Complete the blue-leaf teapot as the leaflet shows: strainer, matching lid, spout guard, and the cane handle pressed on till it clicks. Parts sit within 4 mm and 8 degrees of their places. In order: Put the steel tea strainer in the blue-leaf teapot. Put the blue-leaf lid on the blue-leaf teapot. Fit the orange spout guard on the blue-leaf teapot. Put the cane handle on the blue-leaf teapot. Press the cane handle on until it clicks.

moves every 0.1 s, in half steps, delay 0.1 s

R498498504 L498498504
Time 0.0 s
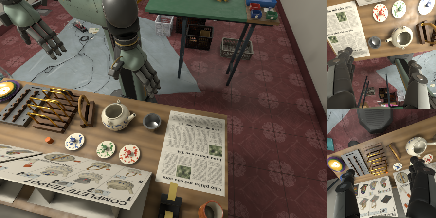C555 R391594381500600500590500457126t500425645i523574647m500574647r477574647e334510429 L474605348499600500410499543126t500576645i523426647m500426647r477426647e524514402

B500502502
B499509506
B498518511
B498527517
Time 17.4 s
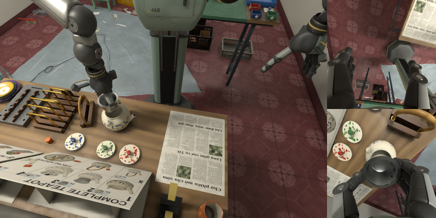C555 R444638354500600500448500585066t500456644i523533646m500539646r477530647e390534393 L607605364499600500400499506126t500576645i523426647m500426647r477426647e632514432

R499506502
hold
hold
R501500503
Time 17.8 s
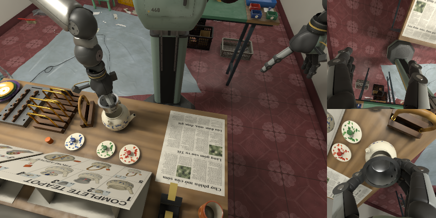C555 R444639354500600500448500585066t500456644i523533646m500539646r477530647e391534393 L607605364499600500400499506126t500576645i523426647m500426647r477426647e632514432

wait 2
R499504502503500499500
R501514503505500498500e499522488
R503528504e498540483
R503536504503500499500
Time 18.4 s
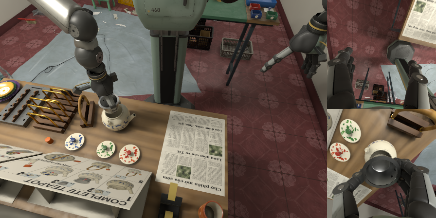C555 R445642354501600503448498585066t500456644i523533646m500539646r477530647e390539391 L607605364499600500400499506126t500576645i523426647m500426647r477426647e632514432

R503534504
R501528503
R501520503
R501514503
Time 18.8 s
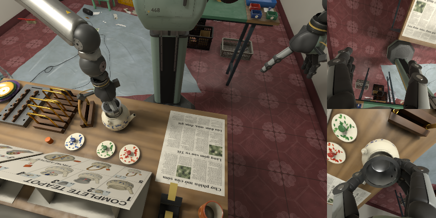C555 R445649354501600504448497585066t500456644i523533646m500539646r477530647e391543388 L607605363499600500400499506126t500576645i523426647m500426647r477426647e632514432

R499508502
R497506501
hold
hold
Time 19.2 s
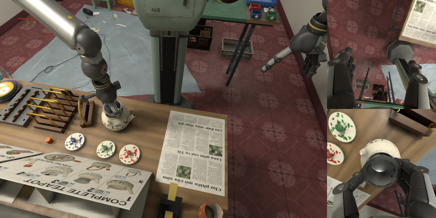C555 R445651354501600504448497585066t500456644i523533646m500539646r477530647e391544388 L607605364499600500400499506126t500576645i523426647m500426647r477426647e632514432

hold
Rt500505500i500497500m500496500r500496499
Rt500499500i500499500m500499500r500499500
Ri500501500m500501500r500501500
hold
Rt500501500i500501500m500501500r500501500
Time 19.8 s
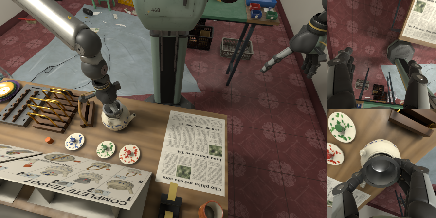C555 R445651354501600504448497585069t500454644i523534646m500540646r477531647e391544388 L607605364499600500400499506126t500576645i523426647m500426647r477426647e632514432

Rt500499500i500501500m500502500r500501500
Rt500495500i500506500m500505500r500506500
Rt500491500i500514500m500509500r500514500
Rt500488500i500518500m500511500r500520500
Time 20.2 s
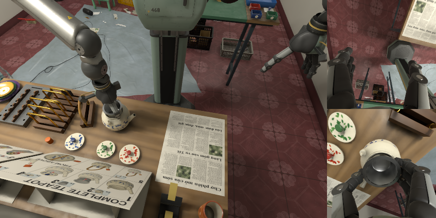C555 R445651354501600504448497585077t500450645i523540647m500545647r477537647e391544388 L607605364499600500400499506126t500576645i523426647m500426647r477426647e632514432

Rt500488500i500516500m500511500r500519500
R499494502t500492500
R499488502t500497500i500504500
R499478502t500501500
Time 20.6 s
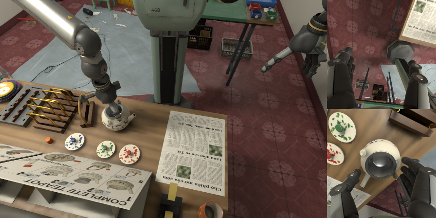C555 R445650354501600504448497585097t500440645i523555647m500555647r477555647e391543388 L607605363499600500400499506126t500576645i523426647m500426647r477426647e632514432

R499470502t500502500
R499468502t500502500
R501472503
R499480502
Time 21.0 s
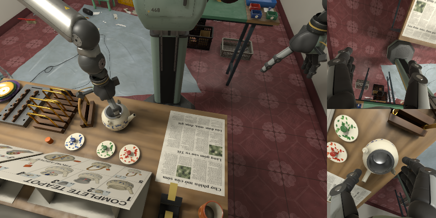C555 R445644354501600504448497585095t500442645i523555647m500555647r477556647e390540390 L607605364499600500400499506126t500576645i523426647m500426647r477426647e632514432

R498490504
R498496504
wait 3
Rt500497501i500508500m500503501r500508499
Rt500493502i500521497m500509501r500524496
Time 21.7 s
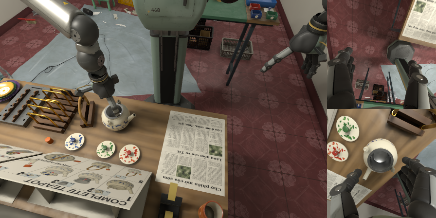C555 R445643354501600504448497585095t500443645i523555647m500555647r477556647e390540391 L607605364499600500400499506126t500576645i523426647m500426647r477426647e632514432

Rt500485501i500535490m500515500r500536490
Rt500486500i500534487m500515499r500535486
Rt500491500i500523488
Rt500495499i500512492r500511492
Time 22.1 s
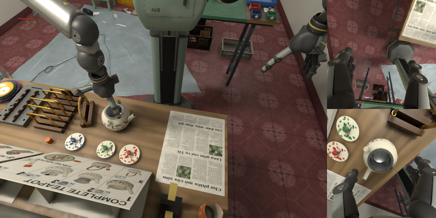C555 R445643354501600504448497585126t500428646i523593636m500573646r477595635e390540391 L607605364499600500400499506126t500576645i523426647m500426647r477426647e632514432

Rt500496499i500507495r500508494
Rt500497499
R497498501500502500500t500501499i500505496m500497500
R489498494500508500500t500506500i500503498m500494500
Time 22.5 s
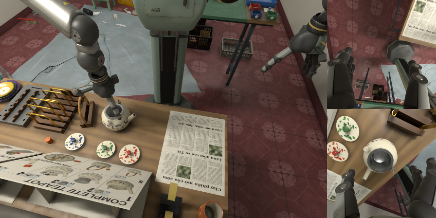C555 R445642354501600504448497586126t500425645i523601631m500573646r477603629e390540391 L607605364499600500400499506126t500576645i523426647m500426647r477426647e632514432

R480498487500516500500t500509500m500491500
R471498482499530502500t500510500m500490500
R464498479499542502500t500510500m500489500e492502507
R460496477499548502500t500509500m500489500e488502510
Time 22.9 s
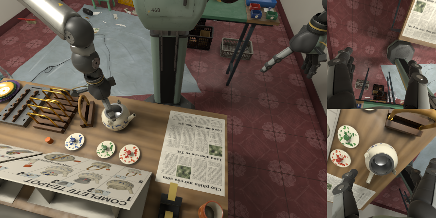C555 R439642350501600504467497594108t500436645i523603629m500561647r477603629e388540392 L607605364499600500400499506126t500576645i523426647m500426647r477426647e632514432

R456496472497554501500t500507500m500489500e488506510
R454496471497558501500t500506499m500489500
R454496471499560502500t500506499m500488500
R454496471499558502500t500507499m500488500
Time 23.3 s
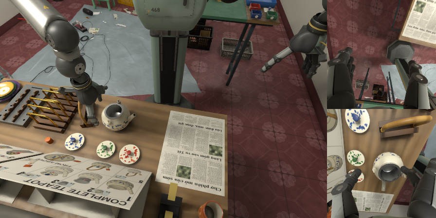C555 R431642345501600502504498600090t500443645i523603629m500550647r477603629e385542395 L607605364499600500400499506126t500576645i523426647m500426647r477426647e632514432

R457496471499558502500t500508500m500488500
R456496472499558502500t500509500m500488500
R454496471498558504500t500509500m500488500
R454498471498558504500t500509500m500488500
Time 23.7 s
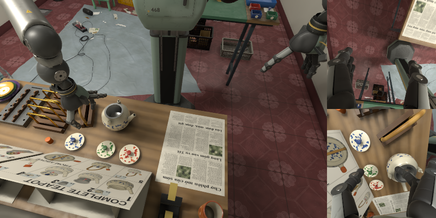C555 R421641338501600502547498588068t500451645i523603629m500536647r477603629e383545395 L607605363499600500400499506126t500576645i523426647m500426647r477426647e632514432

R454498471499558502500t500509500m500490500e502504496
R454498471497558501500t500509500m500495500
R455500470497558501500t500510500m500496500
R456506472497556501500t500511500
